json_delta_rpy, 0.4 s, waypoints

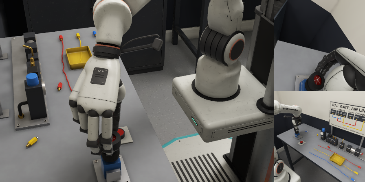R 522 310 129, -1 0 -100, 53 85 -1, 58, tips 21 27 176, 34 106 178, 9 106 178, -14 58 91, -30 55 82. Camera 677 1017 786, -25 -77 -59, -95 30 0

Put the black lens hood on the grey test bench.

{"arm": {"position": {"x": 0.3, "y": 1.2, "z": 0.7}, "rotation": {"roll": 0.2, "pitch": -1.0, "yaw": -21.5}, "thumb": {"thumb_x": -0.7, "thumb_y": -0.1, "thumb_z": 0.0}, "index": {"index_x": 1.0, "index_y": -0.6, "index_z": 0.0}, "middle": {"middle_x": 0.0, "middle_y": 0.1, "middle_z": 0.0}, "ring": {"ring_x": -0.1, "ring_y": 0.0, "ring_z": 1.2}, "little": {"little_x": 0.4, "little_y": 0.1, "little_z": 2.3}}}
